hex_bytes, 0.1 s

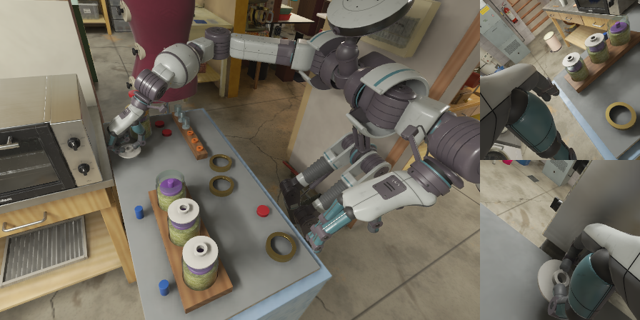R -342 613 729, -1 100 0, -81 -1 -58, 13, tips 25 34 133, 26 80 135, 9 55 82. L 264 419 296, 1 100 0, 96 -1 27, 119, tips 22 14 152, 30 -130 154, 6 -130 154. Camera 673, 7 64 76, 99 -11 0

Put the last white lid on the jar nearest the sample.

8D77E27567F880581FED9800800800800800800800800800800800800800800800000800800800800800800800800800
